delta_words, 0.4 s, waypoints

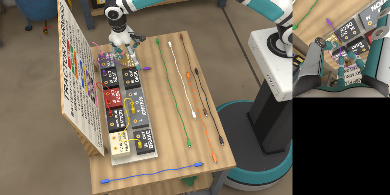R -139 999 894, 6 100 2, -97 6 -22, 39, tips 0 -27 145, 112 -36 130, 16 23 146, -17 23 146, -112 -37 130. Base. Camera 1171, -4 84 55, 100 5 0

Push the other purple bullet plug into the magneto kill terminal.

R right 63 down 66 away 29 tipaway 1 ccw 1 tipright 5 close 4t500500501i501500499m500499501r500499501l499500499 B500500500
